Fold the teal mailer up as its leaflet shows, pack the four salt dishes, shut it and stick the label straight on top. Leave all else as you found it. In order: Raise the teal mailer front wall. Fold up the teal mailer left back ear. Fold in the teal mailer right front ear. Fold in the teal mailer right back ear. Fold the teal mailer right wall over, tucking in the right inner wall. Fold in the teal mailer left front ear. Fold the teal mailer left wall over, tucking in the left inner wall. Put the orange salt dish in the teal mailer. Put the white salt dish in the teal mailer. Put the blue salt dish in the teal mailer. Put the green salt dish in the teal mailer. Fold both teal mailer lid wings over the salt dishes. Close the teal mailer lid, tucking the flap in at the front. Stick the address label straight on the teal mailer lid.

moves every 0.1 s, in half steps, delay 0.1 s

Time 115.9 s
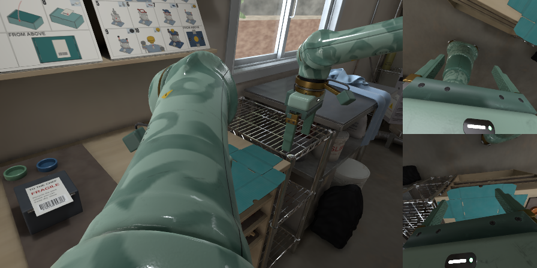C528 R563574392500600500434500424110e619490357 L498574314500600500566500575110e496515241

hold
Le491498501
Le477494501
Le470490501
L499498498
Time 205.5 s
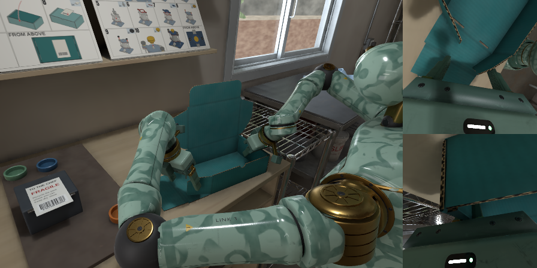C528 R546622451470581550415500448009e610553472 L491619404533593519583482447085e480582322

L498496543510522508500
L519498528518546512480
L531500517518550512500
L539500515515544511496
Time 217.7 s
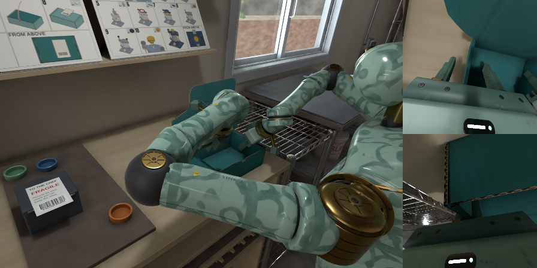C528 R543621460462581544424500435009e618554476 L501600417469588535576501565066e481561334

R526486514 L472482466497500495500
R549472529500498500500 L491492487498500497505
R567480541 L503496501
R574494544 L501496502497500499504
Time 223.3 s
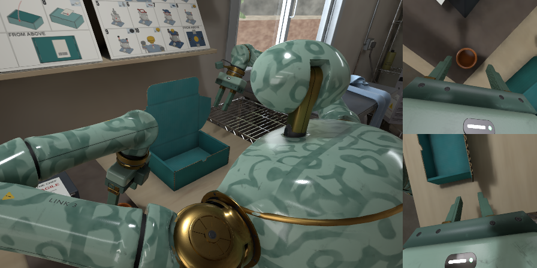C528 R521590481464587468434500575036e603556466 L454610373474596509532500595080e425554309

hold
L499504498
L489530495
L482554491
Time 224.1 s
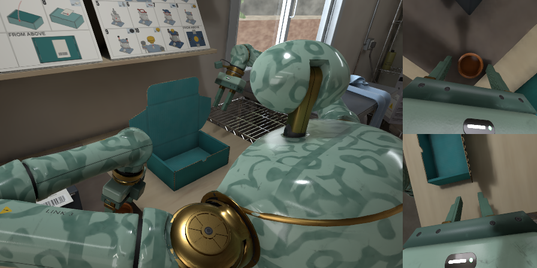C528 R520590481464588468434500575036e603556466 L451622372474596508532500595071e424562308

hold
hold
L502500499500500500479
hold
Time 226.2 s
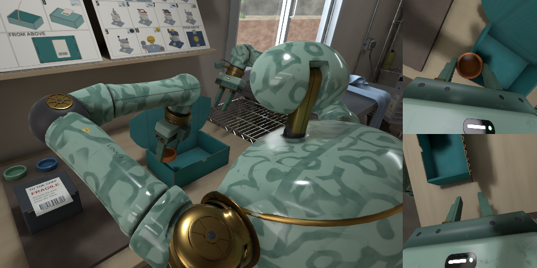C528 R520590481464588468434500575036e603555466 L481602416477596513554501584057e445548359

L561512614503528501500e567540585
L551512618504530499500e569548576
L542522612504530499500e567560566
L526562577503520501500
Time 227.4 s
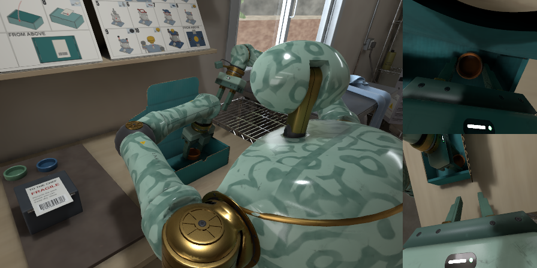C528 R521590481464588468434500575036e603555466 L496624449482596521575500566057e463572379

L500504500
hold
hold
hold
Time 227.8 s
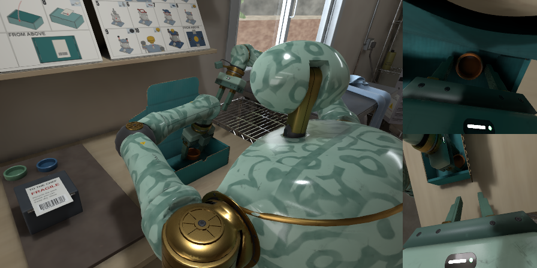C528 R521590481464588468434500575036e603555466 L496625449482596521575500566072e463572379

hold
L502448496
L502396492
L491384480500502500500
L474402462500504500500
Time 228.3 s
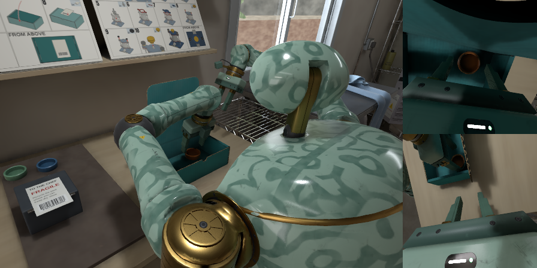C528 R521590481464587468434500575036e603555466 L496611448482596521576500565072e462561377

L448444438500506500500
L429482420499508498503e415494432
L420502412497508499500e409514419
L419510410498508501500
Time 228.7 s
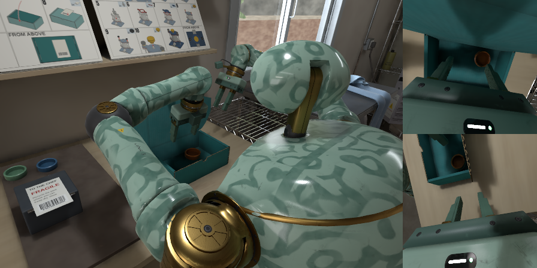C528 R520590481464587468434500575036e603555466 L483601434484596523579499561075e445558363

L421512409498508501500
L418510408497508499504
L415510411497508499500e442528397
L413512419498508501500e453534399
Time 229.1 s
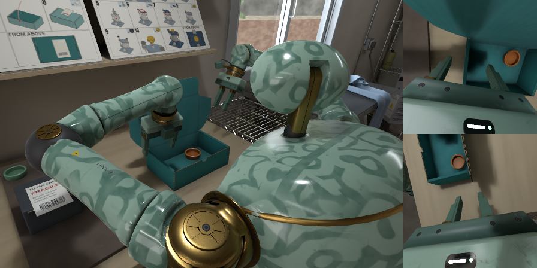C528 R521590481464587468434500575036e603555466 L465603415485596524583499556079e430563341

L401514447498502501500e468536418
L389514479497496499500
L385516508497490499500
L384516526498486501500
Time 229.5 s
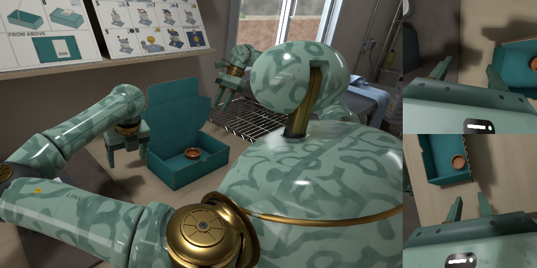C528 R521590481464588468434500575036e603555466 L443606407485596523583499556079e425570328

L384516526499486503500
L383516512501488502500
L384516487501492502500
L388518463501494502500
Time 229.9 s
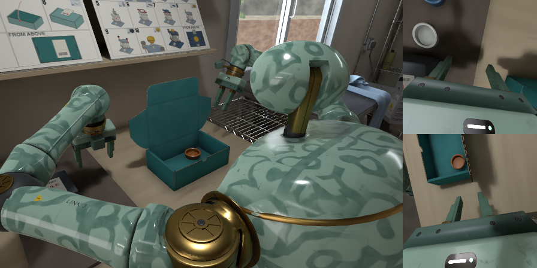C528 R521590481464588468434500575036e603555466 L417610411484596521578499563079e425574328

L391516446501494502500
L401516444
L439510464
L481504486499498503500
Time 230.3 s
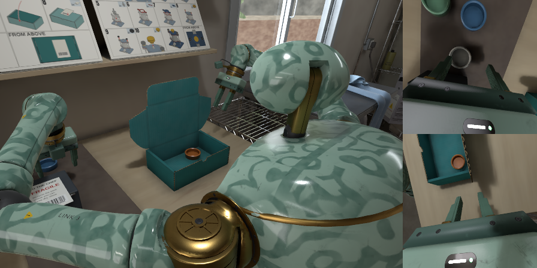C528 R520590481464588468434500575036e603555466 L395613401483596521576499565079e423577321

hold
hold
hold
hold
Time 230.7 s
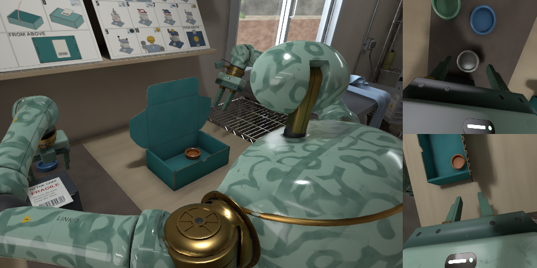C528 R521590481464588468434500575036e603555466 L394614401482596521575500566079e423577321

hold
hold
hold
L496514498
L491532497
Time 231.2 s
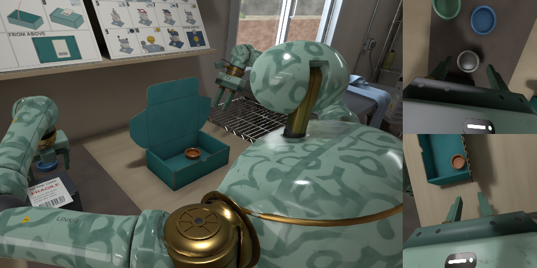C528 R521590481464588468434500575036e603555466 L394615400482596521575500566079e423578321

L493536497
L499530498500500500492
L502518499
L502506499
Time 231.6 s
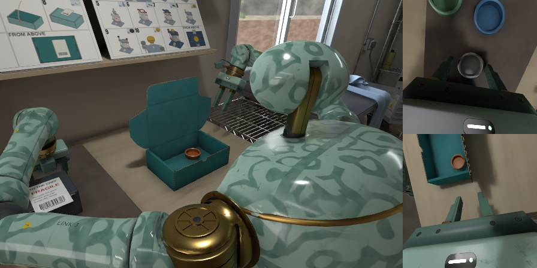C528 R521590481464588468434500575036e603555466 L393622400482596520575500566071e423581321

hold
hold
L500500500500500500479
hold
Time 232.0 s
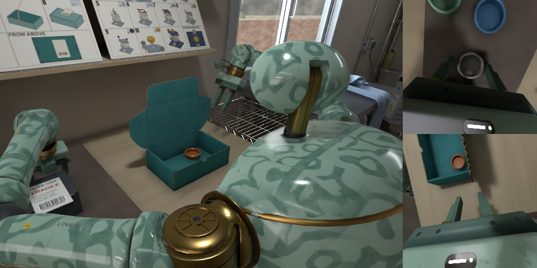C528 R521590481464588468434500575036e603555466 L393622400482596521575500566058e423581320

L502500499
hold
hold
L502500499500500500490
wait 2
L522464511
L549432525500502500500
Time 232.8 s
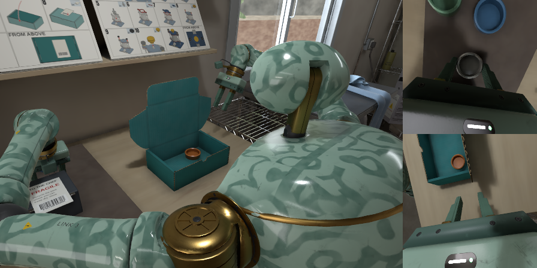C528 R520590481464588468434500575036e603555466 L394621400482596520575500566058e423580321

L577438542
L600466551502504499500
L613478541502506499500
L618480524500508500500
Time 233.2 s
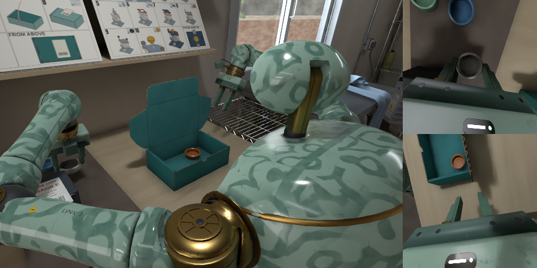C528 R521590481464588468434500575036e603555466 L412610410482596521577500564058e424574328

L621482497500510500500
L621482475499512498500
L618482468499514498500
L617484476499512498500
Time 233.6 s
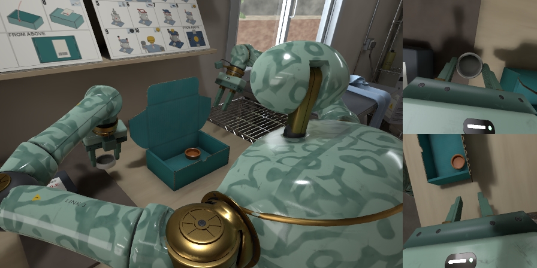C528 R521590481464588468434500575036e603555466 L438607408483596523581501558058e425569328

L613486510501504497500
L605486547501496497500e531468585
L591488576499490498500e546472607
L581492590500488500500e557476609
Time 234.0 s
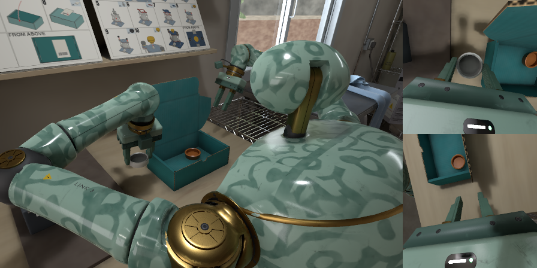C528 R521590481464588468434500575036e603555465 L462604413484596522582500557058e431562345

L573506593502486499500e563490603
L566524586503488501500e564508590
L543566560503492501500e541544559
L521596531
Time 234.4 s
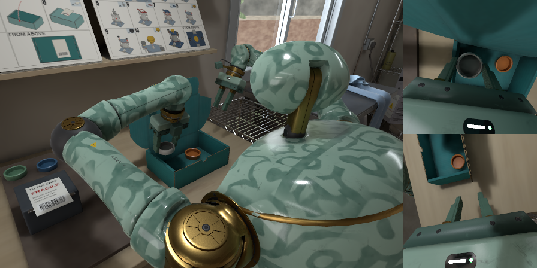C528 R521590481464588468434500575036e603555465 L477608431482596520576501565058e444564364

L505580511
L499546503
L500524500
L502514499
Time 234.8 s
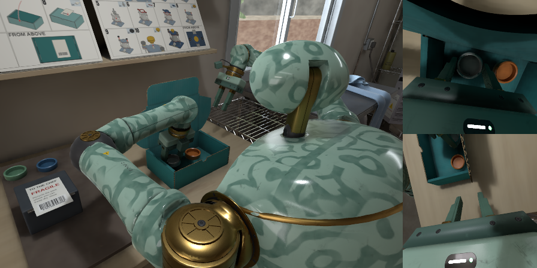C528 R520590481464588468434500575036e603555465 L479623434482596521575500566058e445573365

L499508498
L499508498500500500514
hold
hold
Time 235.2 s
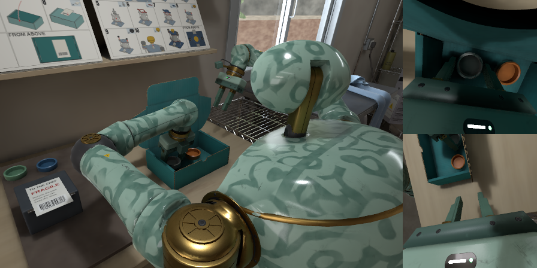C528 R521590481464588468434500575036e603555466 L479625434482596521575500566072e445574365

hold
hold
L502498499
hold
hold
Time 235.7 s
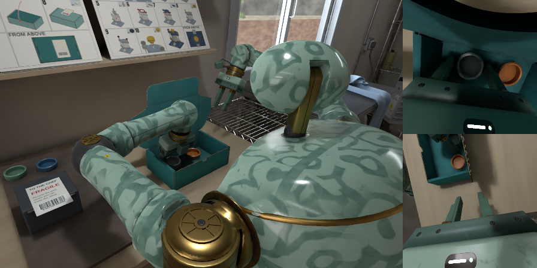C528 R521590481464588468434500575036e603555466 L479625434482596521575500566072e445574365

L501444497
L500390493
L486382476503496501500
L465400456504492502504e475438456
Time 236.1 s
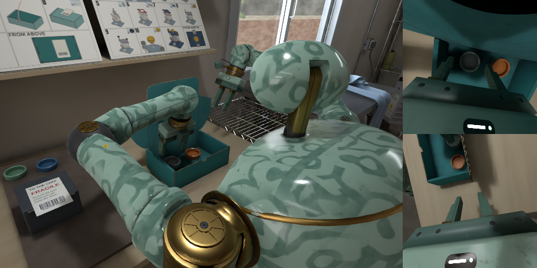C528 R521590481464587468434500575036e603555465 L477607432481596522575500566072e444561362

R499500498 L438442434505488507500
L416482417506484508507
L407500411508484509500
L405506410508484509500
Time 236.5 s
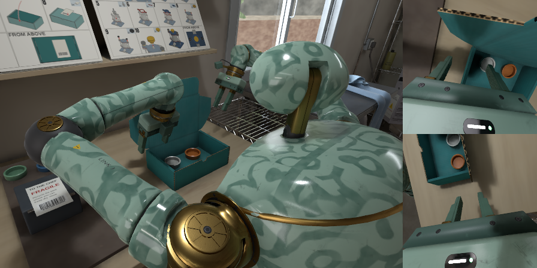C528 R520590481464587468434500575036e603556466 L460600416473593525568500574079e432556344

L395510428506484508500e458530403
L386516454503486508500
L380522487501490504500
L378524516501492502500
